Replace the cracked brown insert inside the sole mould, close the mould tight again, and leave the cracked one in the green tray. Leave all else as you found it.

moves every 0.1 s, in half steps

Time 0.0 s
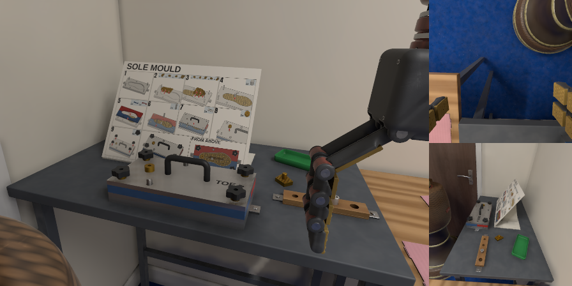C520 R542547301499600500402499521132e480395281

R497496499500500500460
R488496508500508500460
R476496521501520497460
R458496541501534497500
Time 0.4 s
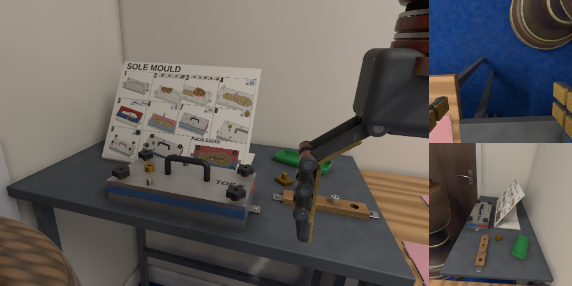C520 R539547304500600500405501531130e478395282

R442496561502546499500
R432496571503554501460
R430496575501558502460
R430496575502560503460
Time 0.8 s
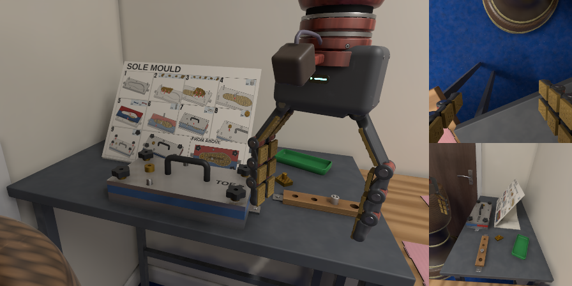C520 R525546319501600499425502566099e471393286

R428496576504560502460
R427494574503560501460
R427494574503560501460
R427494577504560502468
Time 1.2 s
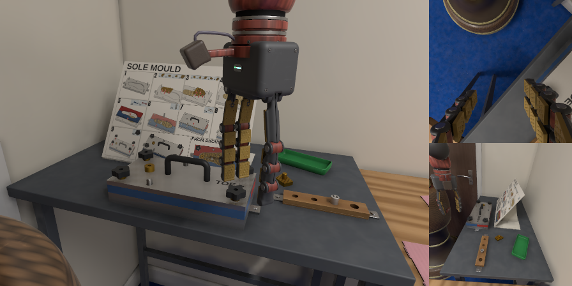C520 R510546336501600499462502592062e464393292

R427496577504560502500
R428496576502562503500
R428496576502562503500
R429496577504562502500
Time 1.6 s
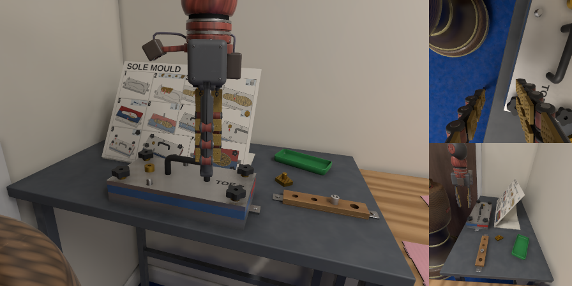C520 R495546352501600498507501600044e459393298

R428496576504560502500
R428496576504560502500
R428496576502562503500
R429496577502562503500
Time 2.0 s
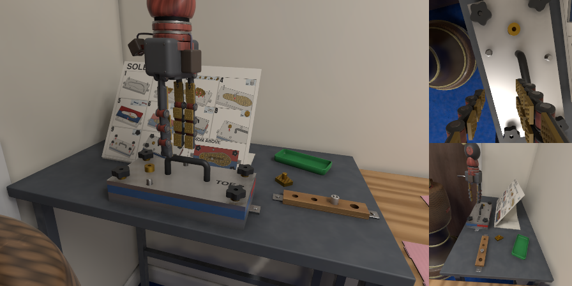C520 R479546369501600499550501586044e454395306

R429496577504562502500
R430498575504560502500
R432498573502560503500
R439502566502554503500
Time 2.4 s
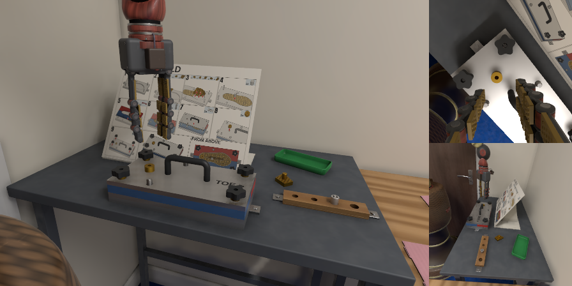C520 R466546383501600499580500560044e449398315

R449506557501546502500
R462506543501534502500
R473504528503524501500
R487500513504514502500
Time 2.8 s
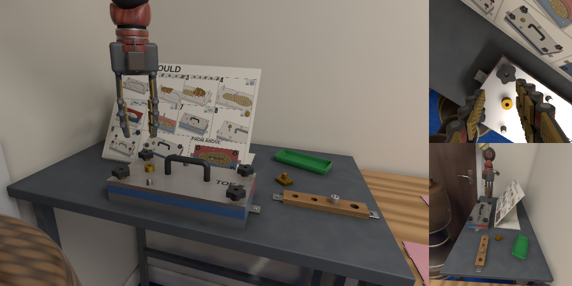C520 R457548393501600499593500537044e446401322

R495498503
hold
R502498499500500500500
hold
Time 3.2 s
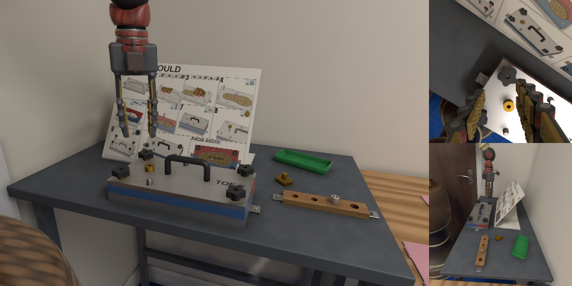C520 R456548394500600500594500534044e446401322

hold
hold
hold
R502494496
R504494495
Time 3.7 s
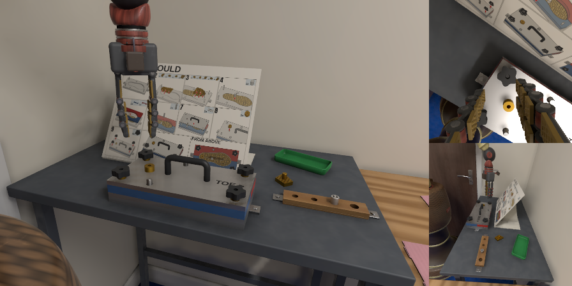C520 R456548394500600500594500534044e446401322

R504494495
hold
hold
R503514505
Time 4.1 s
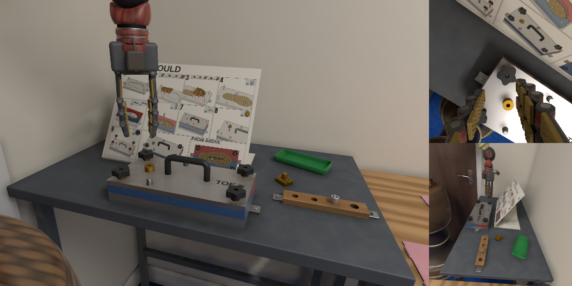C520 R457548394500600500594500534044e446401322

R507534514
R510550518
R510554518
R506544508
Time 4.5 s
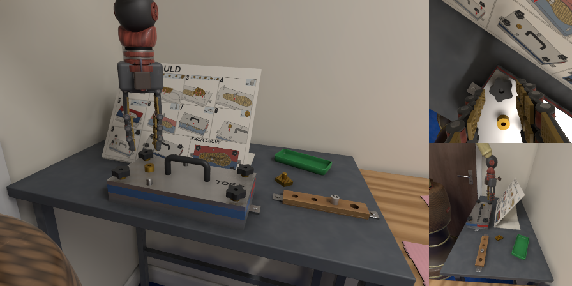C520 R458559398500600499594500534044e448407330

R503530501503500501480
R502518496
R502512496
R501506497
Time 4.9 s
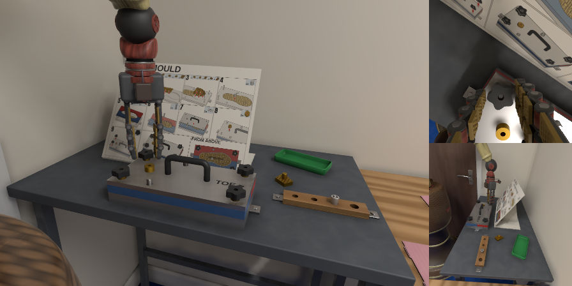C520 R458563398500600500594500534039e449410333

hold
hold
hold
hold
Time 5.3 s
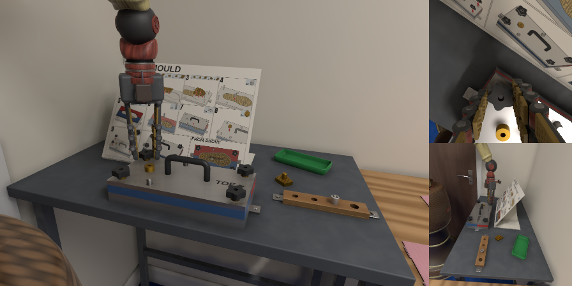C520 R458563398500600500594500534034e449410334

R502498499500452500500
R502498499500406500500
R502498499500390500500
R502498499500388500500
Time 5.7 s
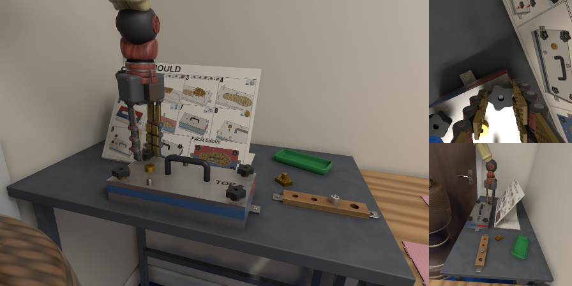C520 R458563398500600500563500578033e449410334

R502498499500388500500
R502498499502388499500
R501498497502388499500
R501498497502388499500
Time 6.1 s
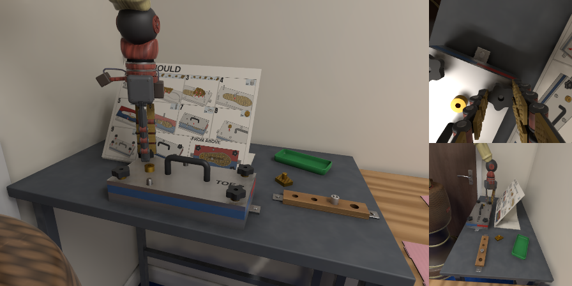C520 R459563398500600500474500596033e449410334

R501498497500388500500
R501498497500388500500
R501498497502388499500
R501498497502388499500
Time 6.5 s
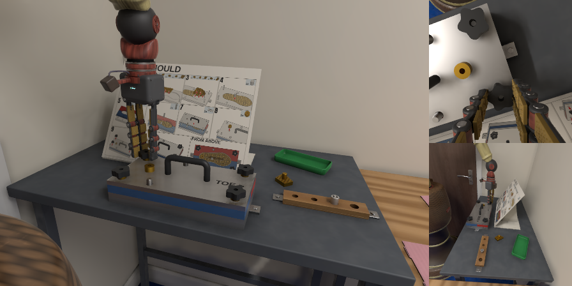C520 R459563398500600500416500554033e449410333

R501498497500388500500
R501498497499388498500
R501498497499388498500
R501498497499388498500
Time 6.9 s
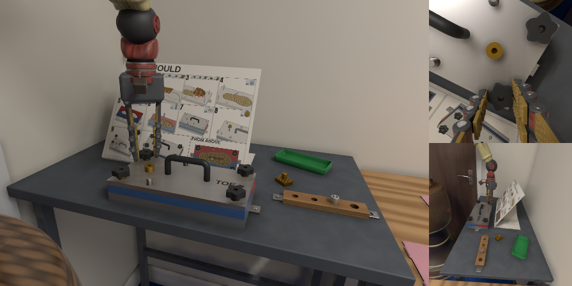C520 R459563398500600500407500464033e449410333

R501498497501388497500
R501498497501388497500
R501498497501388497500
R501498497502388499500
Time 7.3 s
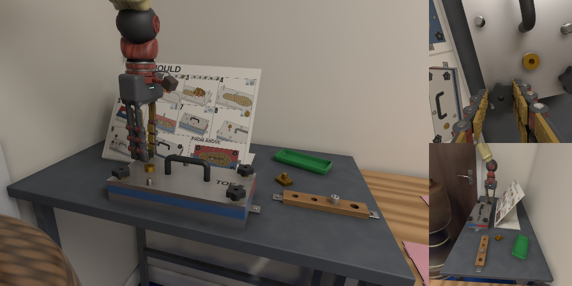C520 R458563398500600499464499407033e449410333

R501498497502388499500
R501498497502388499500
R501498497502388499500
R501498497502394499511
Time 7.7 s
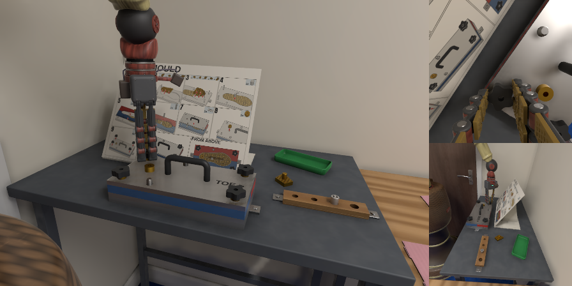C520 R458563398500600499545499411033e448410333

R502498496502430499500
R502498496502472499500
hold
hold
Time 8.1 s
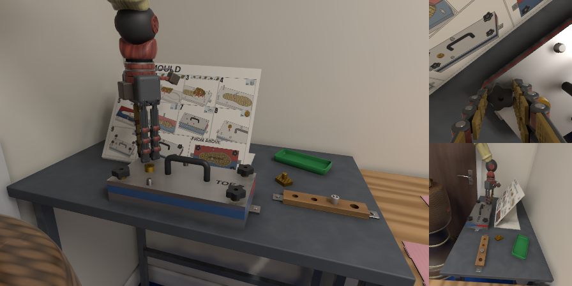C520 R458563398500600500564500423038e448410333

R502496499501500502500
hold
R502496499
hold
hold
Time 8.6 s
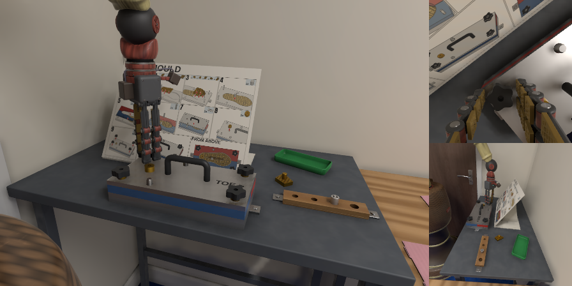C520 R458563398500600500564500423044e449410333

R501496497500546500500
R501496497500592500500
R502498499500610500500
R502498499500612500500
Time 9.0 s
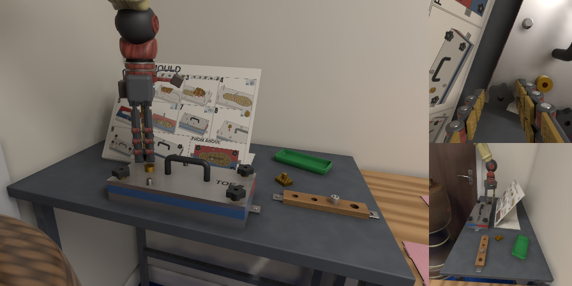C520 R458563398500600500505500400044e448410333

R501496497500612500500
R502496496500612500500
R502496496501612502500
R502498499501612502500
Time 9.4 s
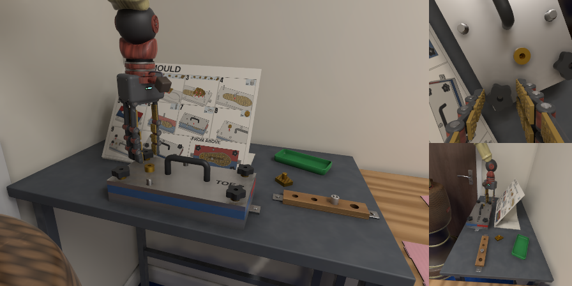C520 R458563398500600500429500430044e448410333

R502498499500612500500
R502498499500612500500
R501496497500612500500
R502496496501612502500
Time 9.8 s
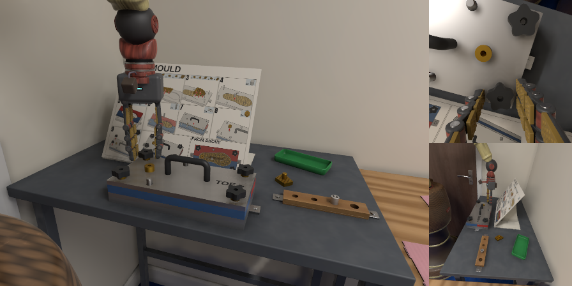C520 R458563398501600500400501506044e448411333

R502496496501612502500
R501496497501612502500
R502496499500612500500
R501498497500612500500
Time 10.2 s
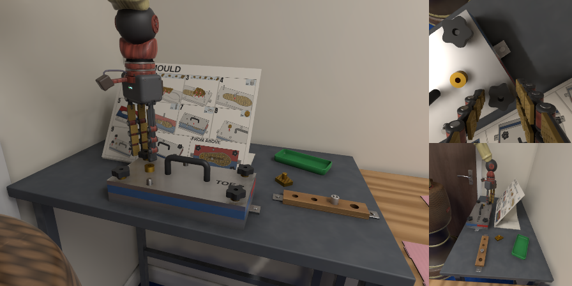C520 R459563398500600500438501578044e448411333

R501498497501612502500
R501496497501612502500
R502496499501612502500
R502496499501612502500
